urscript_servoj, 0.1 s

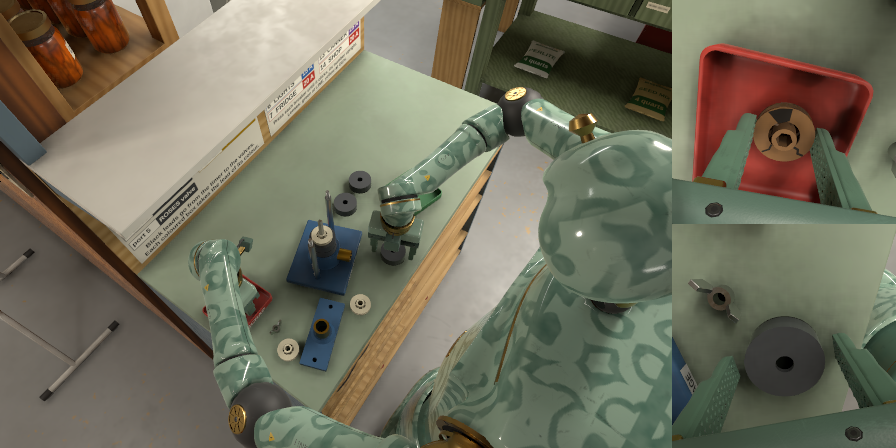R joints 72 36 -97 109 -142 92 -65, 383 -135 22, 0 0 -100, -91 -42 0, 76. L joints 58 17 -53 59 84 -110 -19, 564 184 19, 0 0 -100, -100 -9 0, 45. Torso joints 392. Base. Camera 126 295 942, 38 -37 -85, -76 -65 -5
servoj([1.2546, 0.6236, -1.6974, 1.9062, -2.4855, 1.6143, -1.1371]) # right
rq_move(79) # right
servoj([1.0123, 0.2990, -0.9232, 1.0373, 1.4597, -1.9149, -0.3335]) # left
rq_move(151) # left
set_torso([0.392])
set_base([0.000, 0.000, 0.0000])

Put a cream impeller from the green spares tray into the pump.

servoj([1.2429, 0.6199, -1.7009, 1.8929, -2.4913, 1.6003, -1.1360]) # right
servoj([1.0097, 0.2968, -0.9243, 1.0288, 1.4554, -1.9077, -0.3406]) # left
rq_move(174) # left
